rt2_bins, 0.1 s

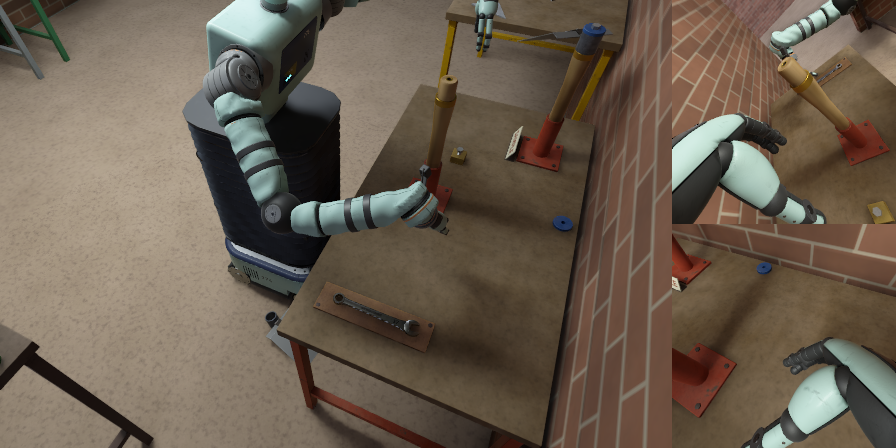R 561 -212 833, -47 56 -68, 86 11 -50, 81, tips 12 -10 103, 18 88 105, 3 89 105. L 539 199 1066, 1 0 -100, -34 94 0, 75, tips 13 5 105, 18 -83 105, 3 -83 106. Base. Camera 680 -907 1657, -28 56 -78, 91 42 -3

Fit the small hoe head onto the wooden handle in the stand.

0 128 136 136 141 125 130 0 128 128 128 128 128 128 128 128 128 128 128 128 128 128 128 18 128 128 128 128 128 128 128 128 128 128 128 128
